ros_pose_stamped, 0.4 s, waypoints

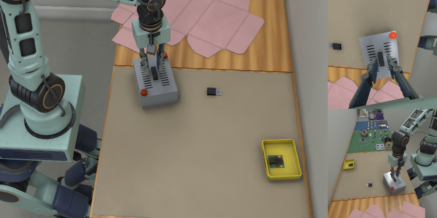R 323 172 113, 0 1 -100, -94 -35 0, 29. Base. Camera 417 -712 1176, -4 56 -82, 100 6 -1
pose: {position: {x: 0.3225, y: 0.1718, z: 0.1132}, orientation: {x: -0.822, y: 0.570, z: 0.002, w: 0.004}}
gripper: {position: 0.0285}
base: {forward: 0.0000, left: 0.0000, turn_left: 0.000}

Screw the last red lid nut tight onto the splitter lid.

pose: {position: {x: 0.2885, y: 0.1548, z: 0.1532}, orientation: {x: -0.931, y: 0.366, z: 0.002, w: 0.003}}
gripper: {position: 0.0598}
base: {forward: -0.0005, left: 0.0001, turn_left: 0.000}
